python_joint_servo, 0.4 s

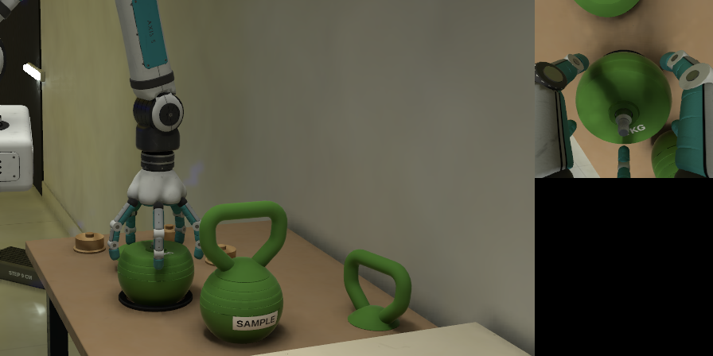R joints -22 32 135 0 13 82, 384 131 98, 0 0 -100, 50 -87 0, 138, tips 0 -76 147, 74 -24 147, 46 63 147, -45 62 147, -74 -24 147. Torso joints 788. Base. Camera 147 -1409 605, 27 94 -23, 96 -27 4
arm.servo_j([-0.384, 0.554, 2.358, -0.008, 0.234, 1.438])
arm.gripper.move(0.138)
arm.move_thumb(0.000, -0.076, 0.147)
arm.move_index(0.074, -0.024, 0.147)
arm.move_middle(0.046, 0.063, 0.147)
arm.move_ring(-0.045, 0.062, 0.147)
arm.move_little(-0.074, -0.024, 0.147)
torso.move(0.788)
base.move(0.000, 0.000, 0.000)

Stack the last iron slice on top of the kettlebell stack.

arm.servo_j([-0.491, 0.385, 2.344, -0.004, 0.417, 1.540])
arm.gripper.move(0.130)
arm.move_thumb(0.000, -0.073, 0.147)
arm.move_index(0.067, -0.022, 0.147)
arm.move_middle(0.042, 0.058, 0.147)
arm.move_ring(-0.041, 0.056, 0.147)
arm.move_little(-0.066, -0.022, 0.147)
